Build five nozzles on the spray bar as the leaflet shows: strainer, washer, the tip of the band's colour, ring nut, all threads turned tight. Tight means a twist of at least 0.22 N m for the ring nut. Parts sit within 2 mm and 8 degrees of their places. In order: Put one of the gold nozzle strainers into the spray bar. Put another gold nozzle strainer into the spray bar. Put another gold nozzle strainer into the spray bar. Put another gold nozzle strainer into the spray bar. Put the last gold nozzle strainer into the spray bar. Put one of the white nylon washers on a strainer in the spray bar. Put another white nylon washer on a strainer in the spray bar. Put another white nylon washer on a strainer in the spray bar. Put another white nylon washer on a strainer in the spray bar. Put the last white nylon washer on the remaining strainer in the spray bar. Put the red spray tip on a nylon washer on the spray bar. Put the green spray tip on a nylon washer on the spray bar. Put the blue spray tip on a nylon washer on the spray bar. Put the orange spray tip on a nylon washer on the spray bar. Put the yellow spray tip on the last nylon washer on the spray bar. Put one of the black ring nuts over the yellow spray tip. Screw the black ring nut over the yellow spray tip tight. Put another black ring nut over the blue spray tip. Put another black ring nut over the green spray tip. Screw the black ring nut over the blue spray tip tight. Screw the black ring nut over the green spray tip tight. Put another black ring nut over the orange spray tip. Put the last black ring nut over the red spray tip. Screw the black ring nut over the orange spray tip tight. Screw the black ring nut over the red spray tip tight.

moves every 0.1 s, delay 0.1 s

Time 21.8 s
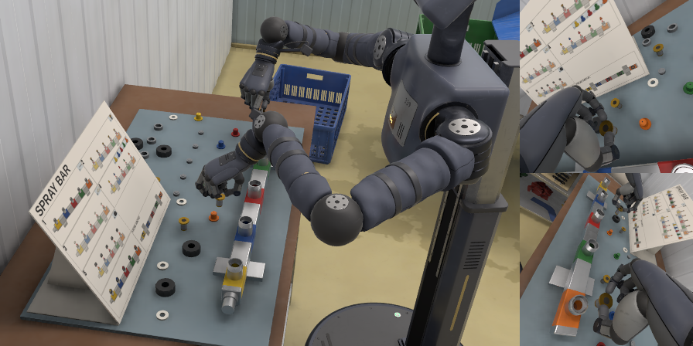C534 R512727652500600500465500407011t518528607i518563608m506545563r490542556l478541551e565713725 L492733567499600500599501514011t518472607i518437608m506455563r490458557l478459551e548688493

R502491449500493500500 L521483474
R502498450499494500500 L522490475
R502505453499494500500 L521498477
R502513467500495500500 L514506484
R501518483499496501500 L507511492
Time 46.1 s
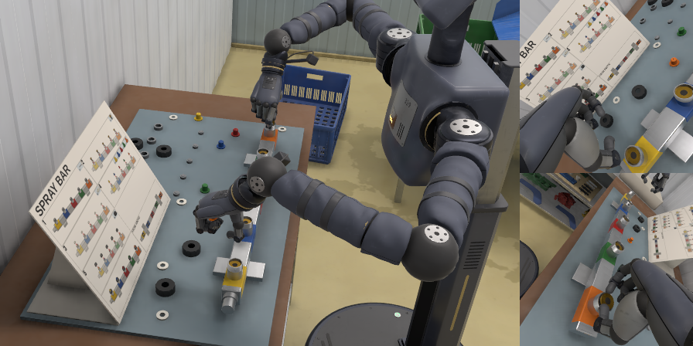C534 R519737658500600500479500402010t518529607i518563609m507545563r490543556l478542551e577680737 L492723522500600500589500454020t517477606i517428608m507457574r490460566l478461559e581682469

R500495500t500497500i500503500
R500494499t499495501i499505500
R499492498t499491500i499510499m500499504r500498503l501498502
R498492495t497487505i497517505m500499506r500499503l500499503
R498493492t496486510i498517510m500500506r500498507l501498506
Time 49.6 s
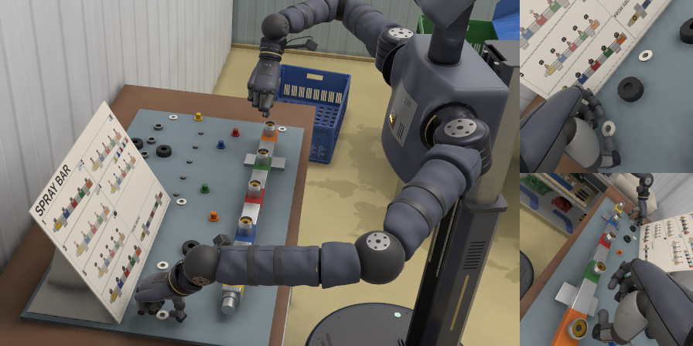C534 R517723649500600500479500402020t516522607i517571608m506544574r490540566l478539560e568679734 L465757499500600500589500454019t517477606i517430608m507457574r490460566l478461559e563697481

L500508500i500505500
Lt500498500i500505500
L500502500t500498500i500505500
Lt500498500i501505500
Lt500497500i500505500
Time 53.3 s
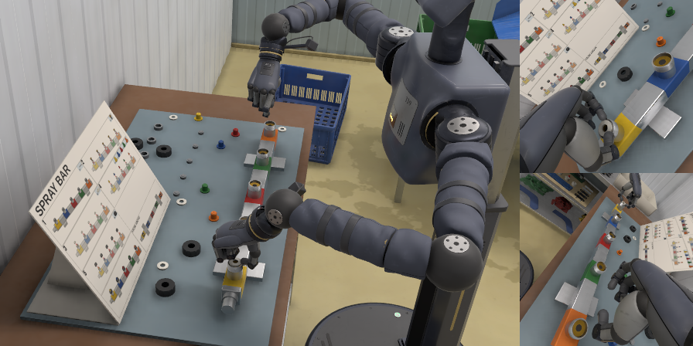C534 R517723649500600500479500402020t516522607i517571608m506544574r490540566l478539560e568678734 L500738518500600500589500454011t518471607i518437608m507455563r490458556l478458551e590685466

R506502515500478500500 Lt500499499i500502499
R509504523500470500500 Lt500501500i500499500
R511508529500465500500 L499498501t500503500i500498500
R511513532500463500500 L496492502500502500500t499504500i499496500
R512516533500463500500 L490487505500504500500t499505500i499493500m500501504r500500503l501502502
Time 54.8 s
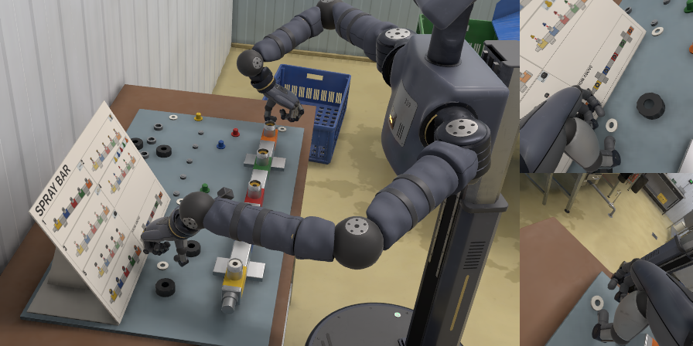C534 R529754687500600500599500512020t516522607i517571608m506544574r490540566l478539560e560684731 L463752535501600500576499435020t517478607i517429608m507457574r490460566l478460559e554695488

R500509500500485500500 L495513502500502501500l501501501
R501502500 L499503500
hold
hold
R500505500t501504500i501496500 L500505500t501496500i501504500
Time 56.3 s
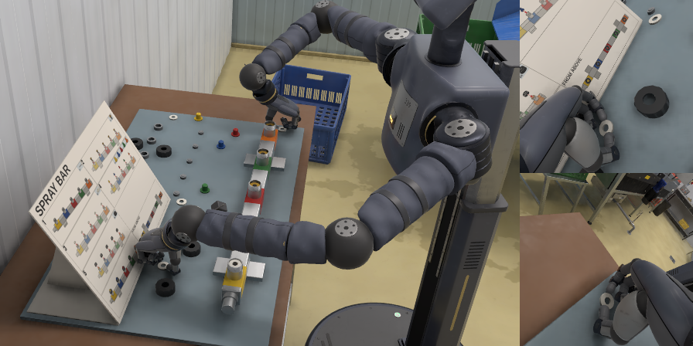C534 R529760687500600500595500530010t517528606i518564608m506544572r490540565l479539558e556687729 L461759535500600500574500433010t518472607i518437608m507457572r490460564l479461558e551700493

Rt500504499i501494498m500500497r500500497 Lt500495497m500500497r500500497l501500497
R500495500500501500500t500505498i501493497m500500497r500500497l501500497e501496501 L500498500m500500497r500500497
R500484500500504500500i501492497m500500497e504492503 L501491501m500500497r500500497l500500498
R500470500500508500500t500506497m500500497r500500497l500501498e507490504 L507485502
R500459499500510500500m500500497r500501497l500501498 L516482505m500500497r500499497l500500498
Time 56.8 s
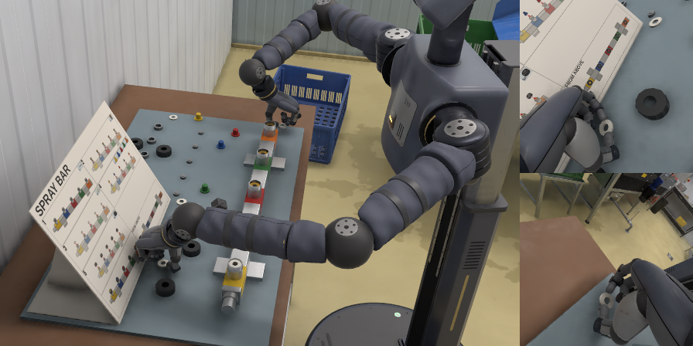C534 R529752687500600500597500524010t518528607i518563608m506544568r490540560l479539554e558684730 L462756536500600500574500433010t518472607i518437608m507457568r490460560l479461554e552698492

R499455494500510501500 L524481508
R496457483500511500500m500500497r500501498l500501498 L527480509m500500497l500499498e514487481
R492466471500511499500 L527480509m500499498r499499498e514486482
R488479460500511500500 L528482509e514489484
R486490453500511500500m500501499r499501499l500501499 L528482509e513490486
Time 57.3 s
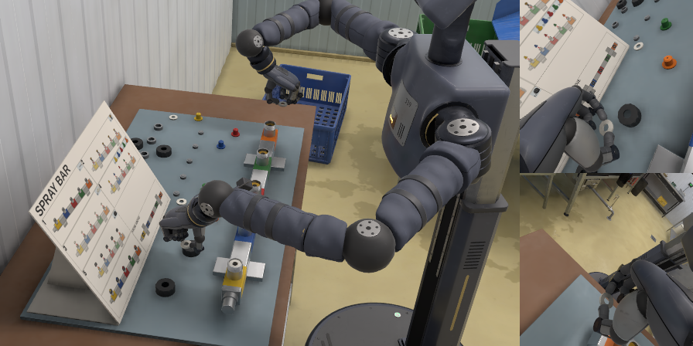C534 R527733677500600500600500506010t518529607i518563609m506544564r490541558l479541552e556680729 L474746541500600500574500433010t518472607i518437609m507456564r490459557l479460552e558693484

R486497451500511500500e466498479 L528481509m500499499r500498499l500499499
R487500451500510500500e468499477 L529481510
R487500452500510500500r500501499e470499477 L529481510
R487500452499511500500 L529482510
R487500451499511500500 L530485510
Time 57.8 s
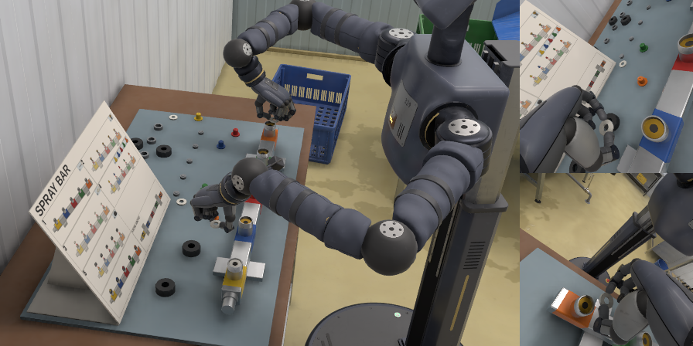C534 R520732648500600501599500483010t518529607i518563609m506545563r490542556l478542551e536680713 L492735548500600500574500433011t518472607i518437609m507455563r490457556l478459551e567687476

R487501451499511500500 L530489510
R487504453499511501500 L529497510
R489507460500510501500e482501476 L522504508
R492511472500509501500 L512510504
R495510485499506501500 L505510502
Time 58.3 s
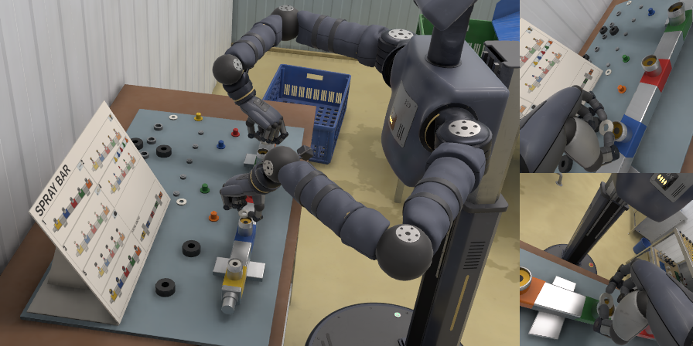C534 R515734624500600501593500464010t518529607i518563609m506545563r490542556l478542551e525682699 L504735552500600500574500433011t518472607i518437609m507455563r490457556l478459551e572687473

R498506495 L502505501
hold
hold
hold
hold
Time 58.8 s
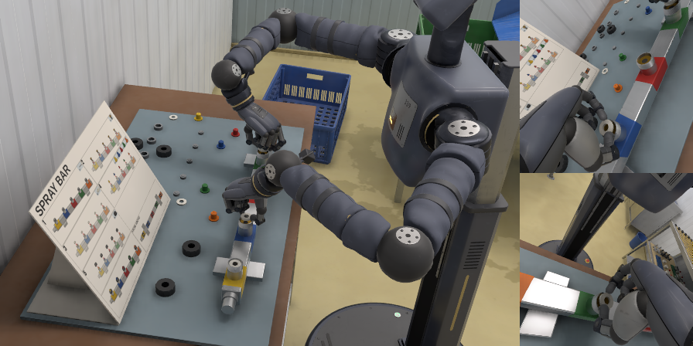C534 R515736623500600500593500462010t518529607i518563609m506545563r490542556l478542551e525682698 L505736553500600500574500433011t518472607i518437609m507455563r490457556l478459551e572688473

hold
hold
R500502500 L500502500
R500504500 L500504500
R500505500 L500505500
R500504500 L500503500
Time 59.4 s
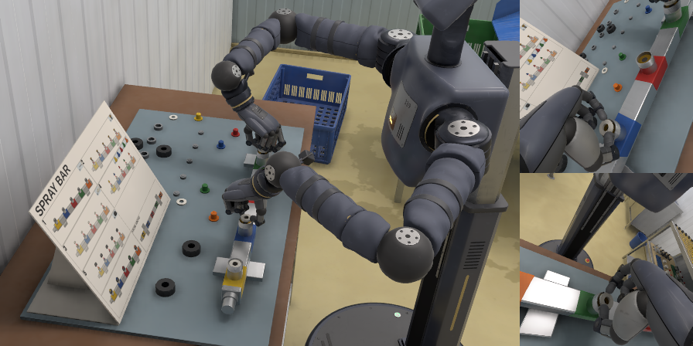C534 R515737623500600500593500463010t518529607i518563609m506545563r490542556l478542551e525683698 L505737553500600500574500433011t518472607i518437609m507455563r490457556l478459551e572688473

L500501500
hold
L500501500
hold
Rt499504498i501494497 Lt501497498i501505497
Rt500501499i501498499 L500500500t500499499i500502499
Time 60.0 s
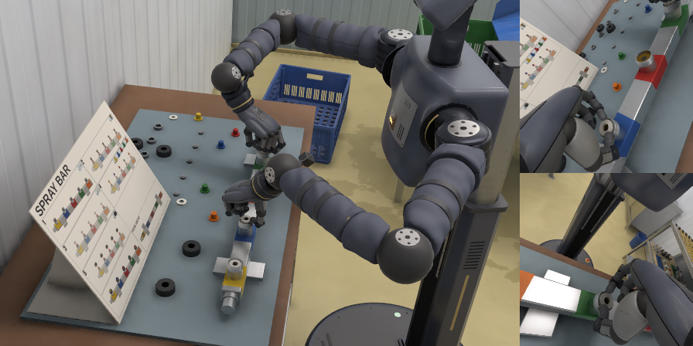C534 R515737623500600500593500462010t518529607i518563608m506545563r490542556l478542551e525683698 L505738553500600500574500433011t518472607i518437608m507455563r490457556l478459551e572689473

R500500500t500499500i500501500 Lt500501500i500499500
Rt500498500i500502500 Lt499503500i500498500
R499499501500501500500t500496501i499504500 L500498500500499500500t499504500i500496500e500496500
R497493504500507500500t499495500i499505500 L500493500500493500500t499505500i499495500e500493499
R493488509500514500500i499506500m500499505r500500503l501498502 L499489502500485500500i499494500m500501505r500502504l500500503
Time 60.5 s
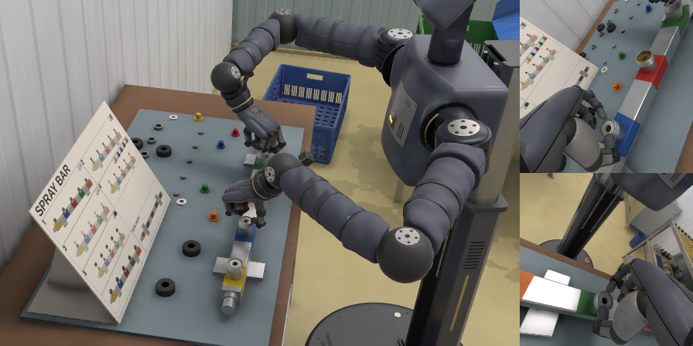C534 R514736623500600500591500458016t518525607i517567608m506545563r490542556l478542551e526682699 L505736552500600500577500437017t517476607i518433608m507455563r490457556l478459551e572687473

R483492522500519500500t499498499m500500506r500499504l501498505 L492492510499479500500i499496500m500501506r500501504l500501503
R472500534500522500500m500500506r500500505l500499504 L483495519499476500500m500500506r500502507l501502506
R466508541500523500500m500500506r500499504l500499503 L478498525500475500500m500500506l500501503
R466511541500523500500m500499505r500500503e517501519 L476501527500475500500m500500505r500500503l500500503
R467511539500522500500l500500502e516500516 L476504527500474500500r500500502l500500502
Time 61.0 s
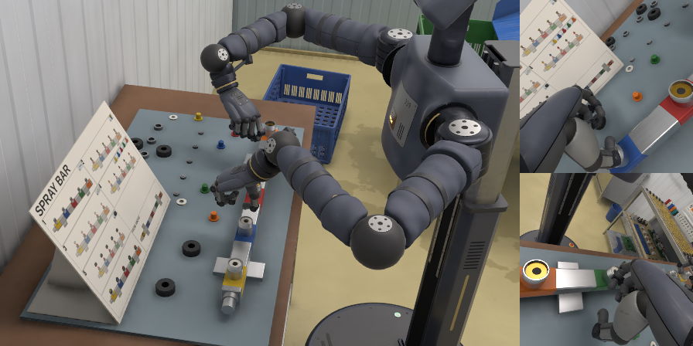C534 R499737641500600500567500426020t517523607i517571608m506544573r490541562l478539556e534683711 L495734562501600500597499476020t517478607i517429608m507456572r490459563l478460557e557688484

R468510539500522500500r500500502l500500502e512501512 L477506526500474501500r500500502
R468512539500523501500r500500502 L478510525500475501500l501500502
R467512540500523501500l501500502 L478513525500475500500r500500501
R467511540500523500500r500499501 L478514525500475500500m500500501l501500501
R467512539501523500500r500499501 L479516524499475500500
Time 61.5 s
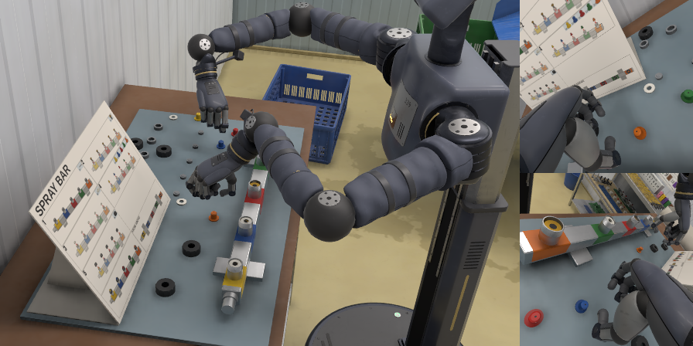C534 R481743660500600499533499406020t517523607i517571608m506543574r490541565l479539559e539684716 L483739574501600500598499520021t517478607i517429608m507456574r490459565l479460559e543692502

R468512539501522501500 L479517523499475500500
R468511538500522501500e496503497 L479517523500475501500
R468511539500523500500e493502494 L480518523500474501500
R467511539501523501500 L480518523500475501500
R468513538501522501500 L481519521500475500500
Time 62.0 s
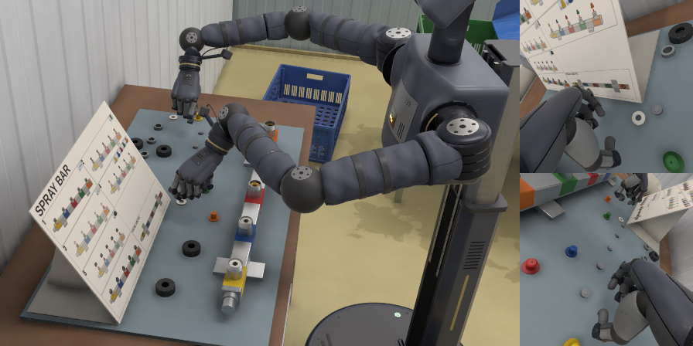C534 R462749681501600499489499401020t517523607i517571608m506543574r490540566l479539559e538687714 L471749587500600500577500564021t517478607i517429608m507456574r490459566l479461559e533698530

R470514535500522500500 L484518517500475500500
R477516527500520500500 L489515511500478501500
R485515517501516501500 L494513505500482501500
R493508507501509501500 L498507501500490500500
R498502501
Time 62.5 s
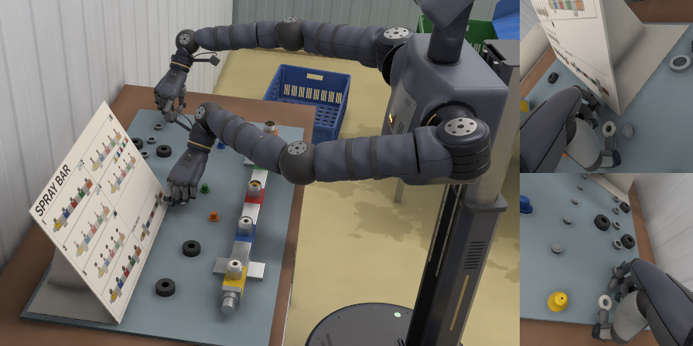C534 R449757696500600499454499411020t517523607i517571608m506543574r490540566l479539559e532692707 L465757594501600500546499589021t517478607i517429608m507456574r490459566l479461559e533701559

hold
L500500499
hold
hold
R500504500t501505500i501495500 L500504500t500495500i500505500
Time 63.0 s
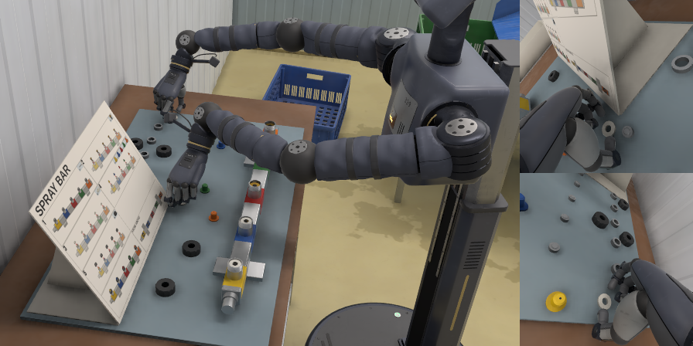C534 R449757695500600500454500411020t517523607i517571608m506543574r490540566l479539559e532692707 L465757594501600500546499589021t517478607i517429608m507456574r490459566l479461559e533701559

R500507499 L500508499
R500506499t500504500i500495500 L500507500i501505500
Rt500502500i500495500 Li501505500
Ri501495500 Lt500498499i500505500
R500501500t500502500i501495500 Lt500498499i500505500
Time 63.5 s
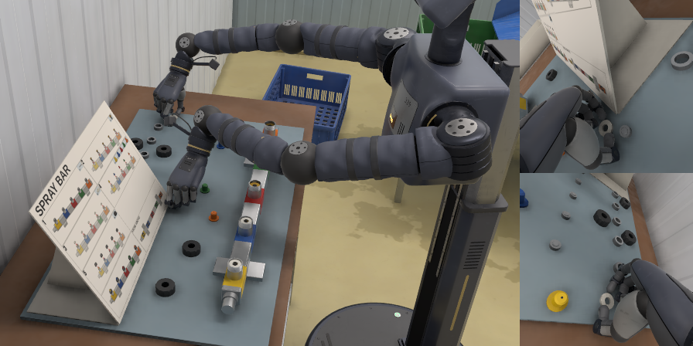C534 R449759695500600500454500411010t517528607i518564608m506543574r490540566l479539559e532694706 L465759593500600500546499589011t517473607i518436608m507456574r490459566l479461559e534702560

Rt500503500i501495500 Lt500497500i500503500
Rt500501499i500498499 Lt500499499i500502499m500500499
Rt500503498i500496498m500500498r500500498l500500498 Lt501497498i501504498m500500497r500500498l500500498
Rt501506497i501494497m500500497r500500497 Lr500500497
R501499500i501494497m500500497l501500497 L500500500t500495498i501507497m500500497l500500497
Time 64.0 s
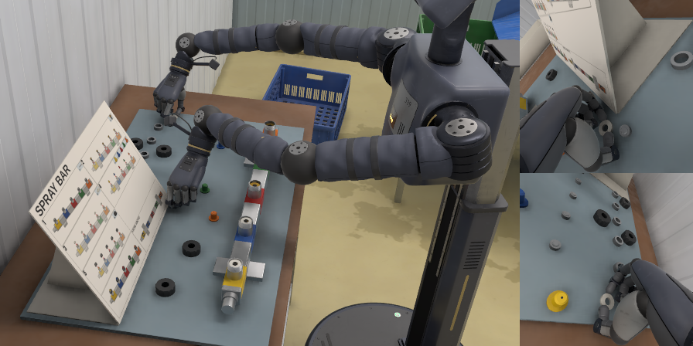C534 R449759695500600500454500411010t518528607i518563608m506543572r490540564l479539558e532694706 L465759594500600500546499589010t518471606i518436608m507456572r490459564l479461558e534702560

R504493498t500505497m500500497r500500497 L500495499499501500500m500500497r500500497
R509485494m500500497r500500497l501501498 L502489499499502500500i501508497m500500497r500500497l501499498e497494491
R520482488500499500500m500500497l500500498e524483528 L510484498500503501500t500495498m500500497l501499498e493492481
R531483482500498500500m500500497r500500497l500500498 L517482496500503501500m500500497r500500497l501499498e493489474
R538483478 L522482495500504500500e494489473
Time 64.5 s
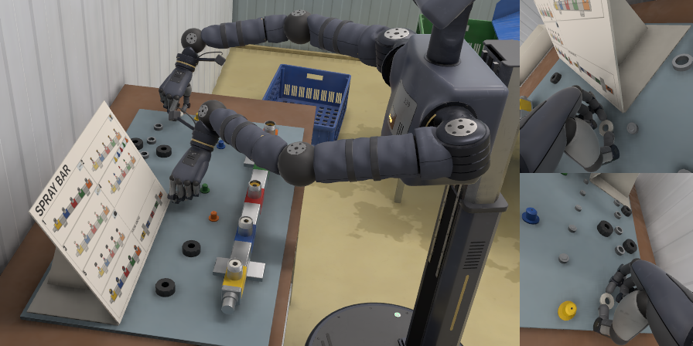C534 R457753691500600500456500410010t518529607i518563608m506543567r490540560l479540554e542687718 L469754593499600500549501587010t518472607i518437608m507456567r490459560l479460554e532698552

R541483475500499500500m500500497r500501497l500501498 L526481495500504499500t500494497m500500497r500499497l500500498e494483473
R541483475499498500500 L528481495500504499500e495482474
R541483475 L528480495500504499500m500500497l500500498e496479478
R541483475500498499500m500501498r499501499l500501498 L528480495501504499500e497475479
R541483475 L528479495500504500500t499494497m500499498r499499499l500499499e498471482
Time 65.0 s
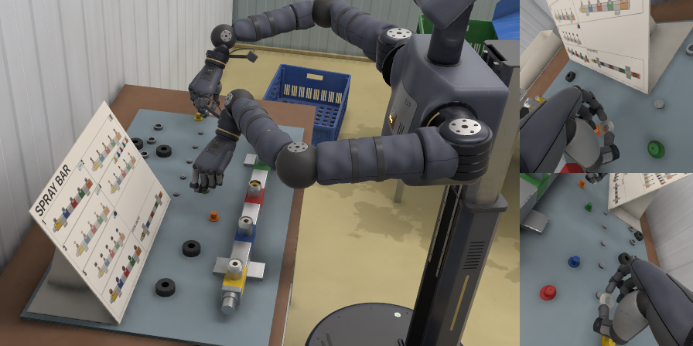C534 R480743679500600501458500409010t518529607i518563608m506544564r490541557l478541552e560681731 L484743591500600500556500583010t518472607i518437608m507456563r490459557l479459552e530688538

R542483475499498499500 L528480495500504499500e499469485
R541483475m500501500r500501499e515498505 L528481495500504499500e500466488
R541484475500499500500 L530483495500504499500e502464490
R542485476500499500500 L531485495500504499500e503467493
R542487476499498500500 L529491495500504500500e504472494
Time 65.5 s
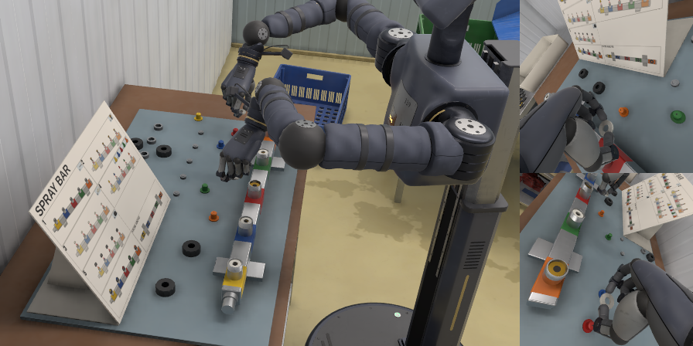C534 R501735667499600501459500409010t518529607i518563608m506545563r490542556l478541551e571680736 L498734589500600500562500578011t517471607i518437608m507455562r490458557l478458551e530673532

R541491475 L527499495500504500500e503484495
R532500480500498499500 L520505497500503499500e501497496
R519510488 L510510498500503499500e500503498
R509512494 L503509499
L500504500
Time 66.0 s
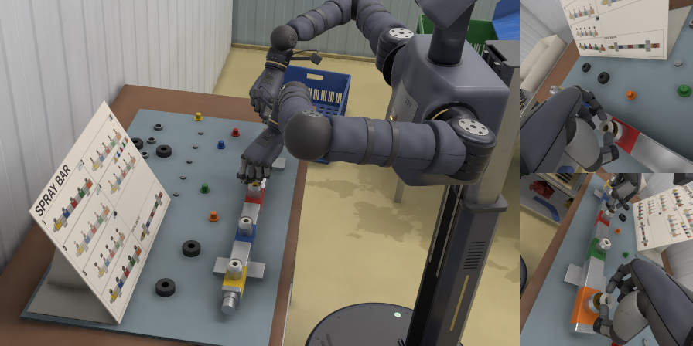C534 R519735658500600500462500408010t518529607i518563608m506545563r490542556l478541551e580679738 L509735587500600500567500574011t517471607i518437608m507455562r490458557l478458551e532666530

hold
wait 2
L500500500
hold
hold
R501503500 L500502500
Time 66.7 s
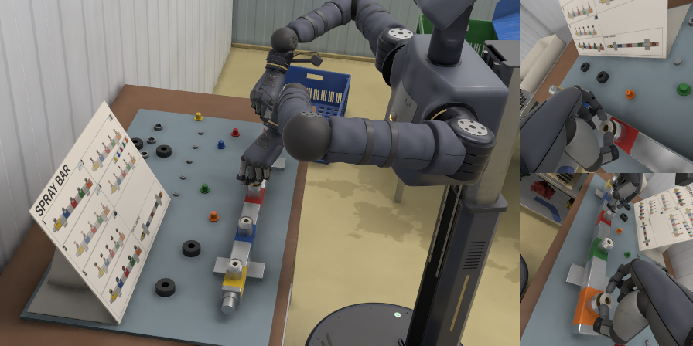C534 R519736658500600500462500407010t518529607i518563608m506545563r490542556l478541551e580679738 L509736588500600500567500574011t517471607i518437608m507455562r490458557l478458551e531667530

R501505500 L499504500
R500505500 L499505500
R500504500 L500504500
hold
hold
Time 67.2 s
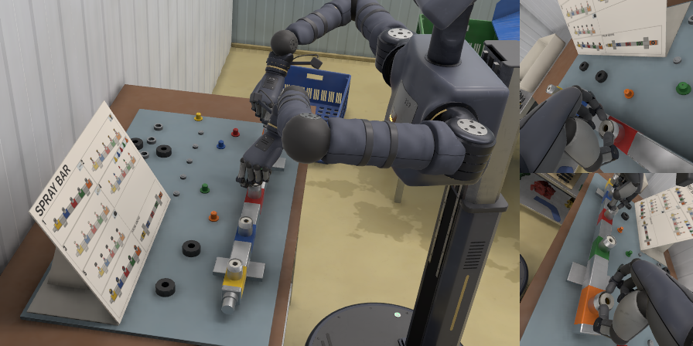C534 R519738658500600500462500407011t518529607i518564608m506545563r490542556l478541551e580680738 L509738588500600500567500574010t517471607i518437608m507455562r490458557l478458551e531668530

R500501500 L500501500
hold
Rt499503498i501495498 Lt500496497i501506497r500499499
Rt500501499i500498499 L500500500t500499499i500502499r500499500
R500500500t500499500i500501500 Lt500501500i500499500r500501500
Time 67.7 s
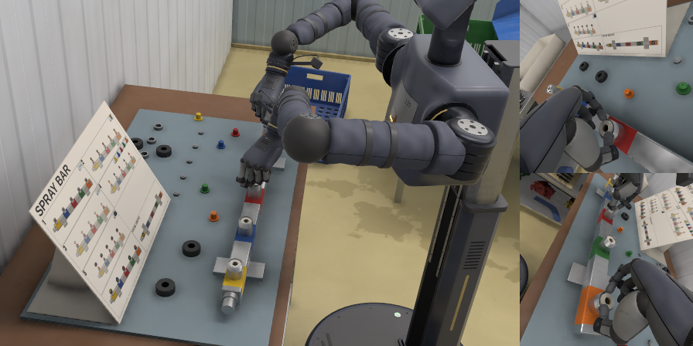C534 R519738658500600500462500407011t518529607i518564608m506545563r490542556l478541551e580680738 L509738588500600500567500574011t517471607i518437608m507455562r490457556l478458551e531668530

Rt500497500i500502500 Lt500503500i500498500r500501500
R500498500t500496500i500504500 L500498500t500504501i500496500
R500492500t499495500i499505500 L500492500t499505500i499495500
R500485500i499505500m500499505r500500503l500500503 L500485500i499494500m500501505r500500503l500501501
R500477500m500500506r500499504l500499503 L500477499t500502499m500502507r500501504l501502505e503482499
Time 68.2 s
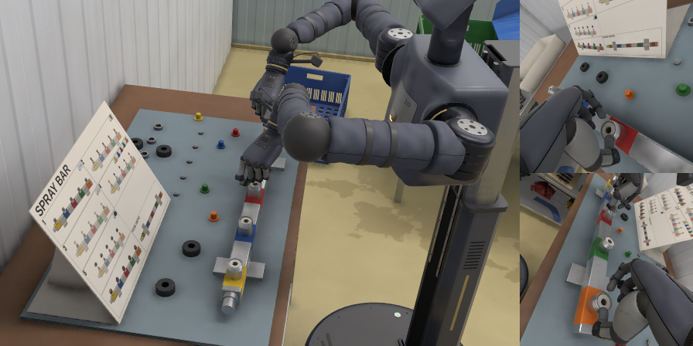C534 R519734658500600500462500407019t517523607i517569608m506545564r490542557l478541551e581679738 L509734588500600500567500574019t516477607i517431608m507455563r490458557l478459552e532666529

R500472499m500500506r500498507l501498506 L500472499m500501508r500501507l500501504e506469500
R500474500m500500506r500499504l500499504 L500474500m500500506e507471500
R501481500m500499505r500501503l500500503 L501481501m499500505r500500504l500500502
R500490500r500500502l500500502 L500490500
Rr500500502 Lr500500502l500500502
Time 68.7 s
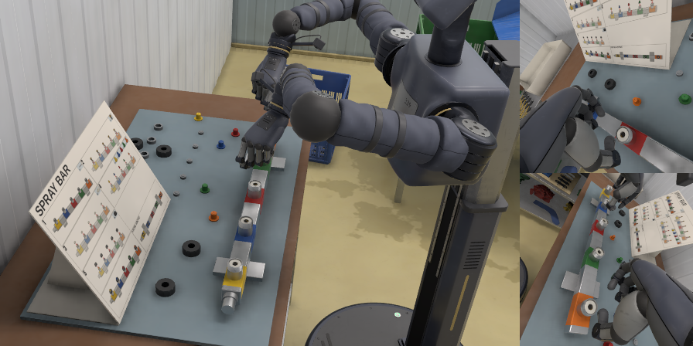C534 R519723658500600500462500408019t517523607i517571608m506544573r490541563l478540557e581679738 L509723588500600500567500574020t517478607i517429608m506457573r490459564l478460556e534655530

Rm500500501 L500500500l500500502
Rr500499501l501500501
Rr500499501
hold
Rt500500501i500502502r500500501 L500500499l501501501
Rt501495508i500508510m500501511
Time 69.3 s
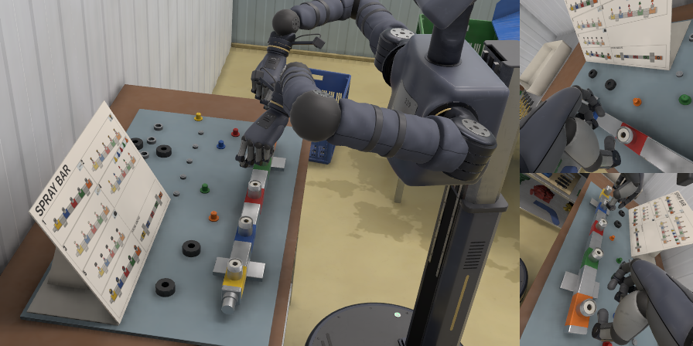C534 R519723658500600500462500407019t517523607i517571608m506544574r490540566l479540559e581678738 L509723588500600500567500574020t517478607i517429608m506457574r490460566l478460559e534655529

Rt502483516i501521517m499514535
Rt499472515i503529513m499537546
R500499500t500472508i506524505m501557536
Rt498482500i504509500m501548515
Rt498492498i504503499m501527502
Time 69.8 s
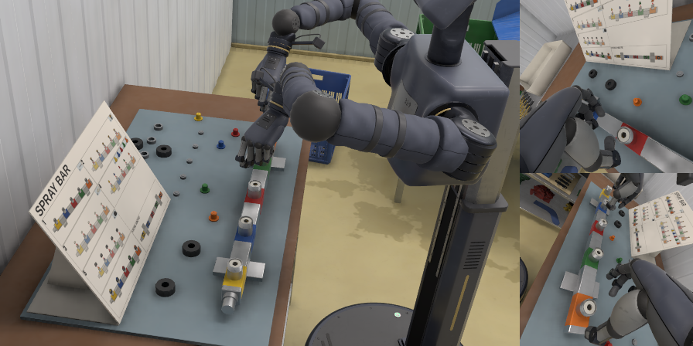C534 R519723658500600500462500407080t517495625i520602625m505579623r490540566l479540559e581678738 L509723588500600500567500574020t517478607i517429608m506457574r490460566l479461560e534655529

Rt498498499m500510499
hold
hold
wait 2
Lt500500501i500499502m500500501
Lt501506509i500491511m500498514
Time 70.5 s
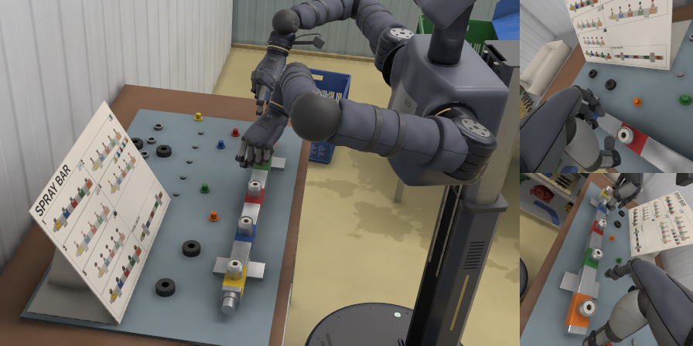C534 R519723658500600500462500407096t515488623i523601626m506606625r490540566l479540559e581678738 L509723588500600500567500574020t517478607i517428609m506457574r490460566l479461560e534655529

Lt501518516i502478516m499483537
Lt501529515i503471512m499460547
Lt499527507i506481505m501448534
Lt498515500i506493500m502460513
Lt497506498i504496499m501474501
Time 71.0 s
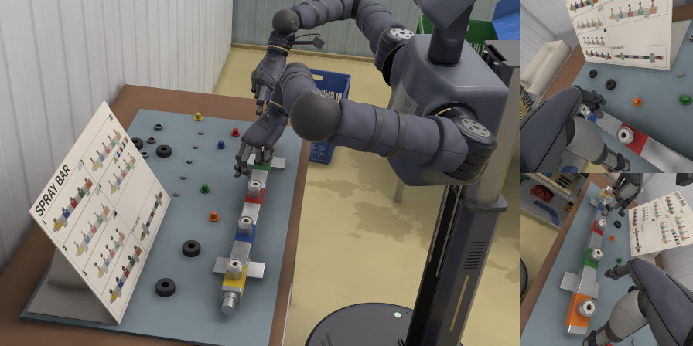C534 R519723658500600500462500407096t515488623i523601626m506606625r490540566l479540559e581678738 L509723588500600500567500574092t517510624i522398625m506407626r490460566l479461560e534655529

hold
Lm500493500
Lt500501500
hold
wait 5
R498503502t500511502i500498500m500495500 L495500496t500495501i500505501m500505499
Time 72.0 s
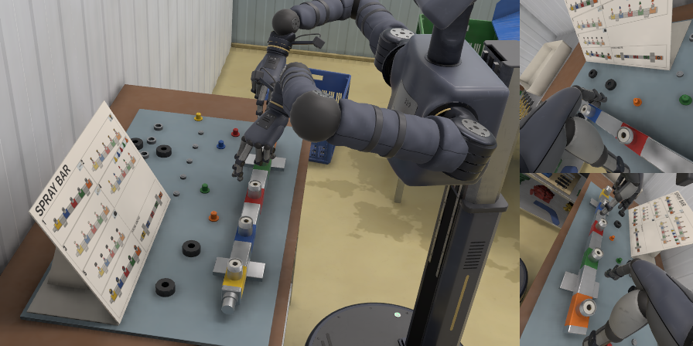C534 R519723658500600500462500407096t515488623i523601626m506606625r490540566l479540559e581678738 L509723588500600500567500574096t515512623i524394624m506393626r490460566l479461560e534655529

R494507505t500518501i500491499m500488500 L490500492
R491511507t500516501i500492499m500488500 L485500487t500496501i500504501m500505500
R489513509t500512500i500495498m500488500 L480500484
R486515512t500514500i500492499m500488500 L477500481
R484517513t500515500i500488500m500488500 L476500479
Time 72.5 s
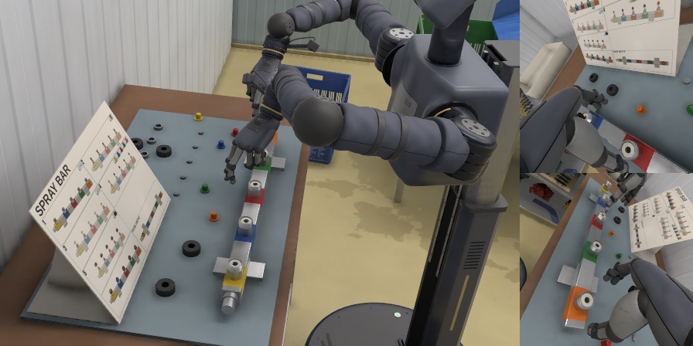C534 R514728662500600500462500407068t515508624i523591625m506591625r490540566l479540559e579679738 L502723581500600500567500574093t515507624i524400625m506400625r490460566l479461560e536656523

R483518514t500513500i500487500m500488500 L475500479
R483519514t500509500i500488500m500488500 L474500479
R484519514t500507500i500488500m500488500 L475500479e504500487
R484518514t500502500i500490500m500490500 L475500479e504499489
R484518514t500503500i500495500m500495500 L475499478
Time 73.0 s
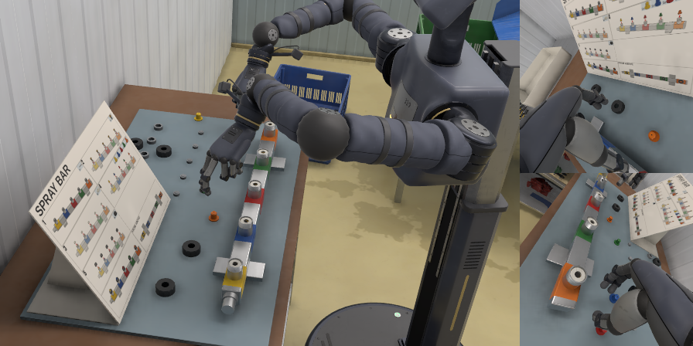C534 R506737668501600500462500407034t515524624i523573625m506573625r490540566l479540559e576680737 L489723570500600500567500574092t515507624i524400625m506400625r490460566l479461560e537657516

R484518513t500501500i501500500m500499500 L475499479
R486516512t500506498i500498499m500498499r500500498l500500499 L477500481
R488513510t500501500i500499500m500499500r500500499l500499500 L480500483
R491510508t500504499i500497500m500497499r500500499 L484500487
R494507506t500507498i500496499m500496499r500500497l500500498 L489500490
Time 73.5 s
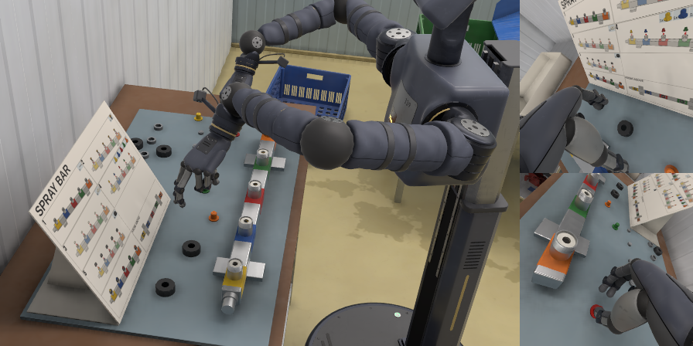C534 R497747675501600500462500407023t515529624i523567625m506567625r490540565l479539559e571681735 L477723559500600500567500574092t515507624i524400625m506400625r490460566l479461560e539659512

R497504503t500498500i500500501m501500500r500500501l500500501 L495500495
hold
Ri500502501m500502501
Rt500498501
hold
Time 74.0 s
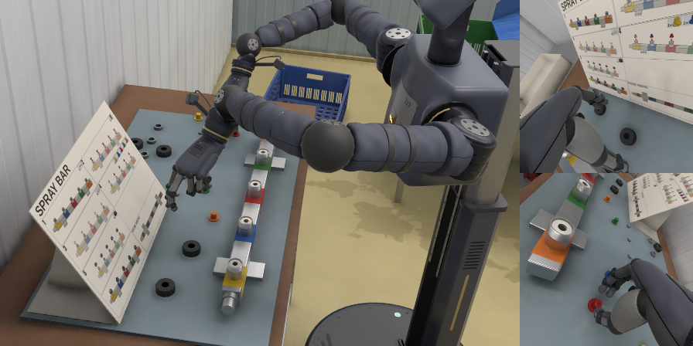C534 R495749676500600500462500407024t515527624i524566626m506567625r490540566l478539560e570682735 L474723556500600500567500574092t515507624i524400625m506400625r490460566l479461560e539659511

hold
R500505500t500505500i500494500m500495500
R500511500
R500512500t500505500i500493499m500495500
R500509500t500504500i500493499m500495500
Rt500504500i500494500m500495500
